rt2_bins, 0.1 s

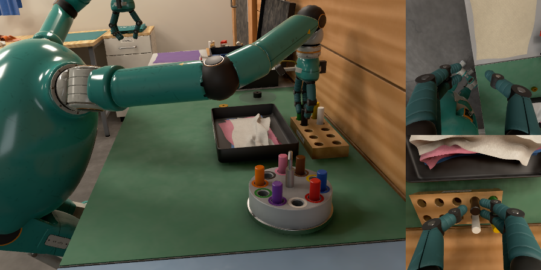R 584 -493 73, -1 1 -100, 54 84 0, 22, tips 0 -20 146, 12 19 146, -12 19 146. L 426 245 232, 1 0 -100, 71 -71 0, 42, tips 0 30 146, 12 -29 147, -12 -29 146. Base. Camera -164 -1115 433, 51 76 -40, 81 -58 -7

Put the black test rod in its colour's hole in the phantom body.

0 128 128 128 128 128 128 210 128 128 128 128 128 128 128 128 128 128 128 128 128 128 128 170 128 128 128 128 128 128 128 128 128 128 128 128
